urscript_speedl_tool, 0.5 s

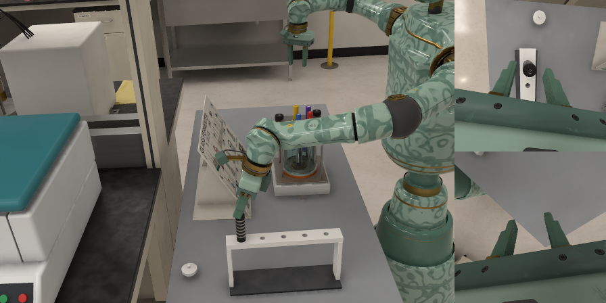R 229 641 1767, 0 100 0, -88 0 48, 44. L -13 721 975, -33 94 5, 18 1 98, 44. Base. Camera 982, -3 50 87, 100 6 0

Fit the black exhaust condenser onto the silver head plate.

speedl(in_tool([0.000, 0.000, 0.000, 0.00, 0.00, 0.00]), a=5) # right
rq_move(153) # right
speedl(in_tool([-0.025, 0.003, 0.066, 0.00, 0.00, -0.01]), a=5) # left
rq_move(154) # left
set_base([0.000, 0.000, 0.000])
